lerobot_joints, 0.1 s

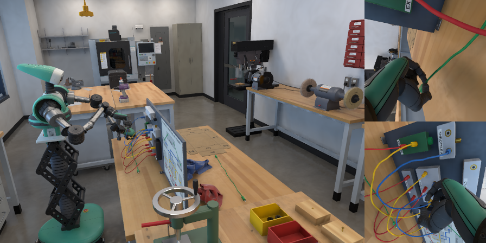R joints 49 52 -49 123 21 -96 20, 490 -255 236, 17 -59 -79, 96 26 0, 7, tips 18 31 107, 18 63 108, 6 44 74, -10 40 66, -21 39 60. L joints 80 4 -116 72 35 -82 71, 545 40 44, 11 59 -80, -99 11 -6, 0, tips 18 -37 106, 20 -52 108, 7 -44 65, -10 -41 59, -21 -41 53. Torso joints 383. Base. Camera 363 -2058 854, 27 91 -31, 95 -30 -4
{"right_j1.pos": 49.0, "right_j2.pos": 51.6, "right_j3.pos": -49.3, "right_j4.pos": 123.1, "right_j5.pos": 20.5, "right_j6.pos": -95.9, "right_j7.pos": 20.0, "right_grip.pos": 7, "right_thumb_x.pos": 17.5, "right_thumb_y.pos": 31.2, "right_thumb_z.pos": 106.9, "right_index_x.pos": 18.0, "right_index_y.pos": 62.7, "right_index_z.pos": 107.9, "right_middle_x.pos": 6.3, "right_middle_y.pos": 43.8, "right_middle_z.pos": 74.3, "right_ring_x.pos": -9.6, "right_ring_y.pos": 40.3, "right_ring_z.pos": 65.5, "right_little_x.pos": -21.4, "right_little_y.pos": 39.0, "right_little_z.pos": 59.8, "left_j1.pos": 80.1, "left_j2.pos": 3.7, "left_j3.pos": -115.6, "left_j4.pos": 72.0, "left_j5.pos": 35.1, "left_j6.pos": -82.0, "left_j7.pos": 71.3, "left_grip.pos": 0, "left_thumb_x.pos": 17.8, "left_thumb_y.pos": -37.0, "left_thumb_z.pos": 106.1, "left_index_x.pos": 19.7, "left_index_y.pos": -51.8, "left_index_z.pos": 107.6, "left_middle_x.pos": 6.8, "left_middle_y.pos": -44.4, "left_middle_z.pos": 65.5, "left_ring_x.pos": -9.5, "left_ring_y.pos": -40.5, "left_ring_z.pos": 58.9, "left_little_x.pos": -21.2, "left_little_y.pos": -40.7, "left_little_z.pos": 52.9, "t1.pos": 382.9, "forward.pos": 0.0, "left.pos": 0.0, "turn_left.pos": 0.0}

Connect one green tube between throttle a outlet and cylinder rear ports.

{"right_j1.pos": 49.7, "right_j2.pos": 48.6, "right_j3.pos": -50.8, "right_j4.pos": 124.2, "right_j5.pos": 18.8, "right_j6.pos": -99.4, "right_j7.pos": 21.1, "right_grip.pos": 8, "right_thumb_x.pos": 17.5, "right_thumb_y.pos": 30.6, "right_thumb_z.pos": 106.9, "right_index_x.pos": 18.0, "right_index_y.pos": 62.4, "right_index_z.pos": 107.9, "right_middle_x.pos": 6.1, "right_middle_y.pos": 43.2, "right_middle_z.pos": 74.3, "right_ring_x.pos": -9.6, "right_ring_y.pos": 40.4, "right_ring_z.pos": 65.7, "right_little_x.pos": -21.2, "right_little_y.pos": 39.0, "right_little_z.pos": 59.8, "left_j1.pos": 81.2, "left_j2.pos": 8.8, "left_j3.pos": -116.3, "left_j4.pos": 77.0, "left_j5.pos": 34.2, "left_j6.pos": -81.7, "left_j7.pos": 72.3, "left_grip.pos": 0, "left_thumb_x.pos": 17.8, "left_thumb_y.pos": -40.0, "left_thumb_z.pos": 105.0, "left_index_x.pos": 20.2, "left_index_y.pos": -48.5, "left_index_z.pos": 105.6, "left_middle_x.pos": 6.8, "left_middle_y.pos": -44.6, "left_middle_z.pos": 65.5, "left_ring_x.pos": -10.1, "left_ring_y.pos": -41.0, "left_ring_z.pos": 58.4, "left_little_x.pos": -20.6, "left_little_y.pos": -40.3, "left_little_z.pos": 53.1, "t1.pos": 382.6, "forward.pos": -0.1, "left.pos": 0.0, "turn_left.pos": 0.0}
